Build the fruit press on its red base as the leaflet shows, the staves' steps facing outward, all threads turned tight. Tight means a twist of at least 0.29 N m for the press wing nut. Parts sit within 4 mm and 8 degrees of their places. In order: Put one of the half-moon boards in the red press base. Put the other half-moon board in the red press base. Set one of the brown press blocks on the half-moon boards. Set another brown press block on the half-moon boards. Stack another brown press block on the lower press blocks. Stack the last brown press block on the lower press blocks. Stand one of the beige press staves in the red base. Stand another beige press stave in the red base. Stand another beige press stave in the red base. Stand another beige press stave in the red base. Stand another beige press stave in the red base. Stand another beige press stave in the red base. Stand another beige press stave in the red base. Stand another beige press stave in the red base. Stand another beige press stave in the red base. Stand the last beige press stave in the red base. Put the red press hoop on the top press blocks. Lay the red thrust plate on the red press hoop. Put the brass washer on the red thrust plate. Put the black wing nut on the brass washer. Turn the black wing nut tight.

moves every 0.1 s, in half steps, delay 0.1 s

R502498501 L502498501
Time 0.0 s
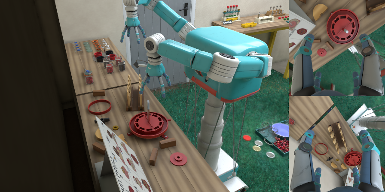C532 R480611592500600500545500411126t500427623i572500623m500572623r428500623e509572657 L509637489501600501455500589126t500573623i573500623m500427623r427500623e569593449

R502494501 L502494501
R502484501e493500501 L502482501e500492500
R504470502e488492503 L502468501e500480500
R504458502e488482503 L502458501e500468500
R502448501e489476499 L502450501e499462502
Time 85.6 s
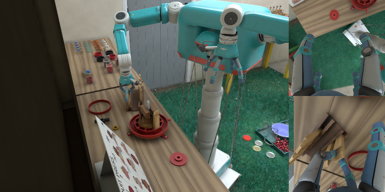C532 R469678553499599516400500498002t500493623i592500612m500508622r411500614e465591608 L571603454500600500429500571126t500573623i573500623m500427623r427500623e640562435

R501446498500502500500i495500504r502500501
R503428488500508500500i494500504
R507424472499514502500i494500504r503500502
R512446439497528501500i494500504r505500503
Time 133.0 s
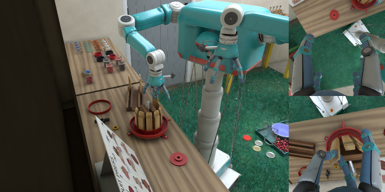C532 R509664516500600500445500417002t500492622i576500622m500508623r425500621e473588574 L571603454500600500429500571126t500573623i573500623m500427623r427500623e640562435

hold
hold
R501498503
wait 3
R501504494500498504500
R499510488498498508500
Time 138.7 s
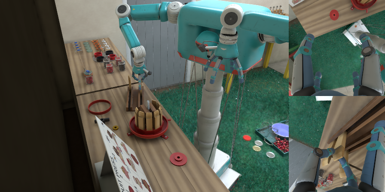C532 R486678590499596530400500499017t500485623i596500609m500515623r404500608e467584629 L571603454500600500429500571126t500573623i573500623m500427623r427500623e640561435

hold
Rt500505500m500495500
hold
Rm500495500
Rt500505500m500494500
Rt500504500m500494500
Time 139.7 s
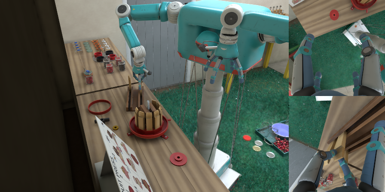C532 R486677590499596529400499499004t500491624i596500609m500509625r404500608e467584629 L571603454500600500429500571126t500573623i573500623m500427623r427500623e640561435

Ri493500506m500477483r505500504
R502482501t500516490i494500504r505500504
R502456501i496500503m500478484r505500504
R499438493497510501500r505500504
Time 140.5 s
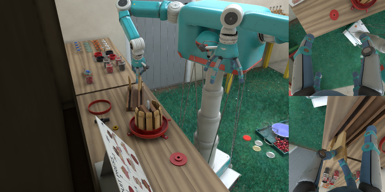C532 R485664584499597525402494520002t500492622i584500618m500507623r414500617e467577630 L571603454500600500429500571126t500573623i573500623m500427623r427500623e640562435

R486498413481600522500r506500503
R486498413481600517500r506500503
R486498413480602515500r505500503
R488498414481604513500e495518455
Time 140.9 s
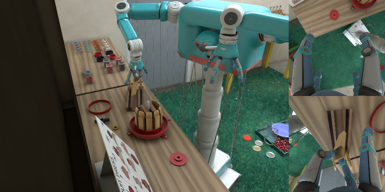C532 R482664568498599515434487574002t500492622i581500620m500507623r420500620e465581621 L571603454500600500429500571126t500573623i573500623m500427623r427500623e640561435

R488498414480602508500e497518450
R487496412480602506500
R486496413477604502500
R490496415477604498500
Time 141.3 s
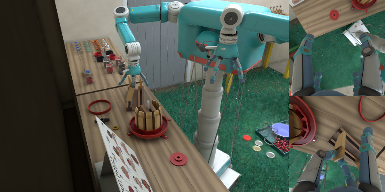C532 R479664548496600502505498600002t500492622i581500620m500507623r424500622e464585611 L571603454500600500429500571126t500573623i573500623m500427623r427500623e640561435

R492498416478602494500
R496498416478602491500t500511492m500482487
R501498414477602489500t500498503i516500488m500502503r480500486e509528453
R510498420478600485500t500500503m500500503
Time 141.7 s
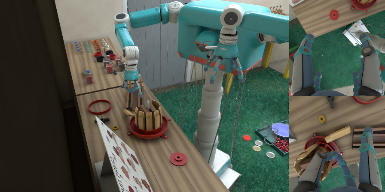C532 R476664529495599489574511567000t500495621i581500620m500503620r424500622e465592602 L571603454500600500429500571126t500573623i573500623m500427623r427500623e640561435

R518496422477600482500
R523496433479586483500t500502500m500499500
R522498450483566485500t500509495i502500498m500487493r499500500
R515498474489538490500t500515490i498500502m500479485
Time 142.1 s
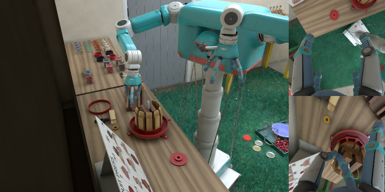C532 R479664510493597475599505491000t500494624i594500610m500505624r405500609e468599592 L571603454500600500429500571126t500573623i573500623m500427623r427500623e640562435

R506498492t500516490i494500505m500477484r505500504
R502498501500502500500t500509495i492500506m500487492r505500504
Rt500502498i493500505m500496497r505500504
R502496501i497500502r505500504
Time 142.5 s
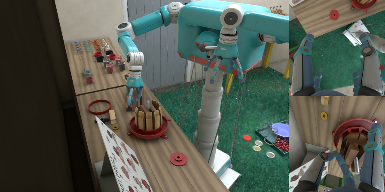C532 R481664506492596472597501474000t500496623i590500614m500504623r408500612e470602590 L571603454500600500429500571126t500573623i573500623m500427623r427500623e640562435

R499498502500500500500t500502498m500496497r506500504
R488508512503504499500
R471522524506508496500m500496498r502500501
R454536536510510494500
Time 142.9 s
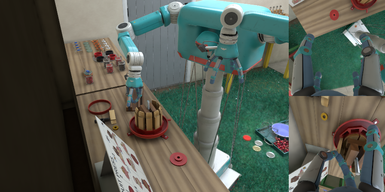C532 R480664506492596473597501474000t500494623i586500616m500504623r413500616e470602590 L571603454500600500429500571126t500573623i573500623m500427623r427500623e640562435

R442546541512512493500
R449540537512512494500
R462528528508510497500i501500499
R481514517
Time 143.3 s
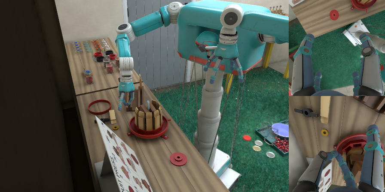C532 R469674515495598482594498465000t500494623i587500616m500505623r414500616e469604594 L571603454500600500429500571126t500573623i573500623m500427623r427500623e640562435

hold
Rt500502498i499500500
Rm500496498
hold
hold
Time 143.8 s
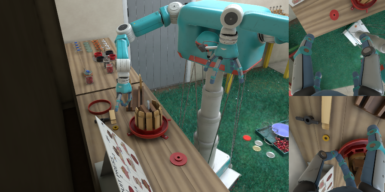C532 R466676517495598483593499463000t500494622i586500616m500504623r414500616e469605595 L571603454500600500429500571126t500573623i573500623m500427623r427500623e640562435

Rt500501500m500499499
Rt500487505i497500503m500515506r503500502
Rt500464508i492500505m500541508r508500505
Rt500442503i488500507m500555505r511500506
Rt500446497i488500506m500553498r511500506
Rr507500503
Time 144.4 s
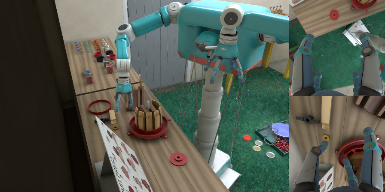C532 R466676517495598483593499463058t500463630i580500620m500534631r420500620e469605595 L571603454500600500429500571126t500573623i573500623m500427623r427500623e640562435

Rt500483494m500523493
Rm500512495
hold
R496500503501502498500t500507500i492500500m500495499r508500500
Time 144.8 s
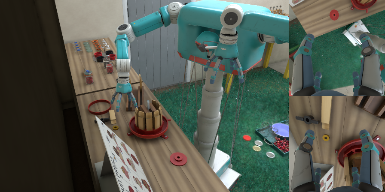C532 R466676517495598483593499463126t500427623i573500623m500572624r427500623e469605595 L571603454500600500429500571126t500573623i573500623m500427623r427500623e640562435

R489506508t500513500i488500500m500488499r512500500
R481514515504504497500r512500500
R471522524508508497500t500510499i490500499m500491499r511500499
R465528527508510497500t500506500i490500500m500489500r511500500
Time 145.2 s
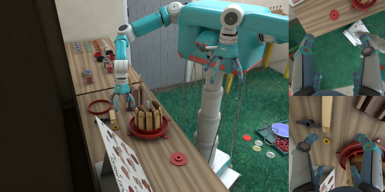C532 R463679519496599486592498461109t500439623i561500624m500561623r439500623e469606596 L571603454500600500429500571126t500573623i573500623m500427623r427500623e640562435

R458534531508510497500t500506500i489500500m500488500r512500500
R452536535511510496500t500505500i489500500m500488500r512500500
R452536535511512496500t500506500i489500500m500489500r512500500
R456534532510512498500t500507500i489500500m500488500r512500500
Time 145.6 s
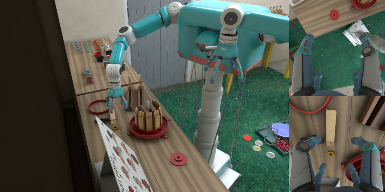C532 R455686525498600492589498454091t500445623i551500624m500550623r450500623e470608596 L571603454500600500429500571126t500573623i573500623m500427623r427500623e640562435

R462530528508510497500t500508500i489500500m500490500r505500500
R471524524507508499500t500509500i495500500m500495500r505500500
R478516518504506500500t500509500i495500500m500496500r504500500
R488508512503502499500t500509500
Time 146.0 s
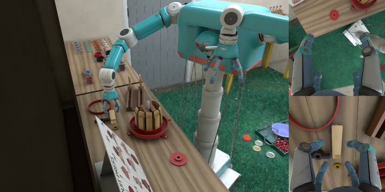C532 R446693532500600499585500447070t500455623i539500624m500539623r460500623e472611594 L571603454500600500429500571126t500573623i573500623m500427623r427500623e640562435

R496500505t500505499i489500498m500489498r510500498
Rt500502500i498500500m500499500r501500500
Rt500502500
hold
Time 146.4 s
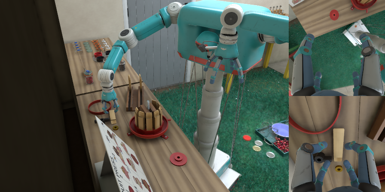C532 R445694533500600500585500447058t500462623i533500623m500533623r466500623e472612593 L571603454500600500429500571126t500573623i573500623m500427623r427500623e640562435

R502504505
R504518511500502500500
R506532514i501500500
R505538509
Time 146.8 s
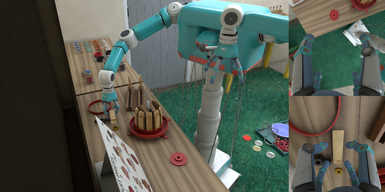C532 R445697534500600500584500446060t500463623i536500624m500537623r463500623e473613593 L571603454500600500429500571126t500573623i573500623m500427623r427500623e640562435

R504536506
R502526501
R502516501
R502506501
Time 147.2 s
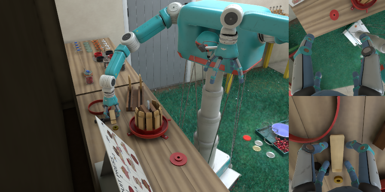C532 R445704535500600500584500446060t500463623i536500623m500537623r463500623e475617592 L571603454500600500429500571126t500573623i573500623m500427623r427500623e640562435

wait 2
Rt500503500i496500500m500496500r503500500
Rt500512500i488500500m500488500r512500500
Rt500512500i487500500m500488500
Rt500512500i487500500m500487500r512500500
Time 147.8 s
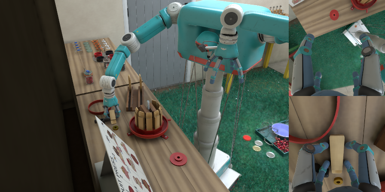C532 R445705535500600500584500446053t500467623i533500624m500534623r466500623e476618591 L571603454500600500429500571126t500573623i573500623m500427623r427500623e640562435

Rt500502499i495500498m500496498r504500498
Rt500508496i486500494m500487494r513500495
Rt500514492i477500488m500478488r521500489
Rt500516492i476500488m500477489r523500489
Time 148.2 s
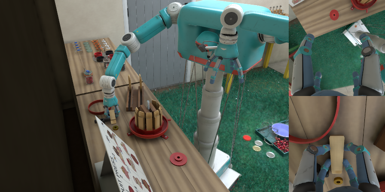C532 R445705535500600500584500446041t500472623i527500623m500527623r472500623e476617591 L571603454500600500429500571126t500573623i573500623m500427623r427500623e640562435

hold
Rt500515494i478500490
R502494501
R502482501
R500466500
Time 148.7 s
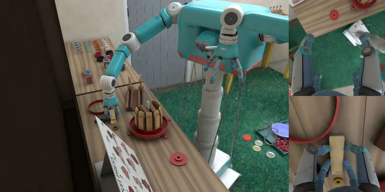C532 R445705535500600500584500446040t500473622i526500623m500526622r473500622e476617591 L571603454500600500429500571126t500573623i573500623m500427623r427500623e640562435

R504454500497500501500
R514448498496500498500
R536440491491498496500
R562436481485496495500
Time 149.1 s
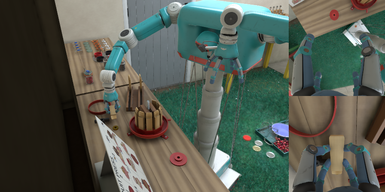C532 R447695534501600498584498446040t500473622i526500623m500526622r473500622e472613596 L571603454500600500429500571126t500573623i573500623m500427623r427500623e640562435

R579432478483494494500
R585428476481494493500
R586424473479494492500
R588426474479494492500
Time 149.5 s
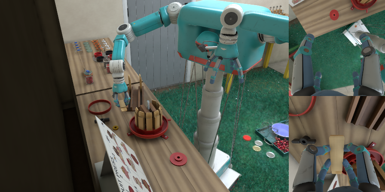C532 R464681528505599484586488451040t500473622i526500623m500526622r473500622e469607604 L571603454500600500429500571126t500573623i573500623m500427623r427500623e640562435

R588426474479494492500
R586428473479494492500e494482508
R586426473479494492500
R586428475481494493500
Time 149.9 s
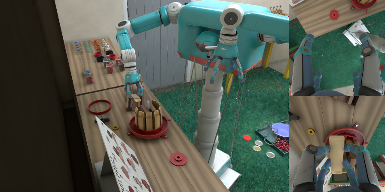C532 R483665521511595469587476457040t500473622i526500623m500526622r473500622e467604608 L571603454500600500429500571126t500573623i573500623m500427623r427500623e640562435

R586428475480494495500
R583432476480494495500
R565444480483496494500
R546460487488498497500i478499490m500479491r521499491
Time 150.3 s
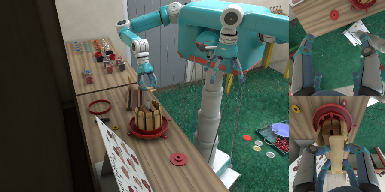C532 R501650515516589457588467465040t500473622i526500623m500526622r473500622e467602606 L571603454500600500429500571126t500573623i573500623m500427623r427500623e640562435

R523478493494498499500i478499490r521499491
Ri478499490r521499491
R502498501i478499490r521499491
Ri478499490r521499491
Ri478499490r521499491
Ri478499490r521499491
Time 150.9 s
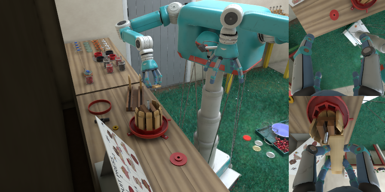C532 R505647513517587453588465467040t500473622i526500623m500526622r473500622e467602604 L571603454500600500429500571126t500573623i573500623m500427623r427500623e640562435

R501498503i478498490r521498491
Ri478498490r521498491
Ri478498490r521498491
Ri478498490r521498491
Ri478498490r521498491
Ri478498490r521498491
Ri478498490r521498491 Li501500500r499500500
Ri478498490r521498491 Li507500497r493500497
Ri478498490r521498491 Li513500493r487500493
Ri478498490r521498491 Li519500488r481500488
Ri478498490r521498491
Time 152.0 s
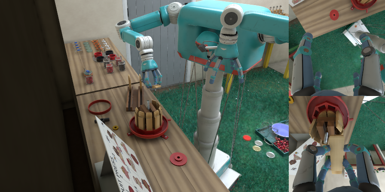C532 R505647514517587453588465467040t500473622i526500623m500526622r473500622e467602605 L571603454500600500429500571126t500573623i578500621m500427623r422500621e640562435

Ri478498489r521498490 Li512500491r488500491
Ri478498489r521498490 Li507500494r493500494
Ri478498489r521498490
Ri478498490r521498491
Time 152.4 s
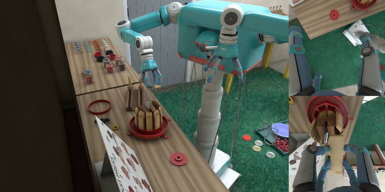C532 R505647514517587453588465467040t500473622i526500622m500526622r473500622e467602604 L571603454500600500429500571126t500573623i594500610m500427623r406500610e640562435

Ri478498490r521498491 L498500504502500501500t500493500m500508500
Ri478498490r521498490 L489504510505502503500t500488500m500512500
Ri478498490r521498490 L475510515511506505500t500488500m500512500
Ri478498490r521498490 L464518520519508507500t500490499m500511499
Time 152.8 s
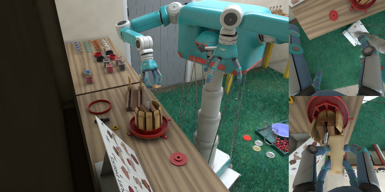C532 R505647514517587453588465467040t500473622i526500622m500526622r473500622e467602604 L570604455499600502430498571119t500567624i596500608m500434624r404500608e639562435

Ri478498490r521498491 L456522527522510509500t500493500m500511500
Ri478497490r521497491 L449526531523512511500t500495500m500511500
Ri478497490r521497490 L444528533527512513500t500495500m500512500
Ri478497490r521497490 L444528533526512515500t500495500m500512500
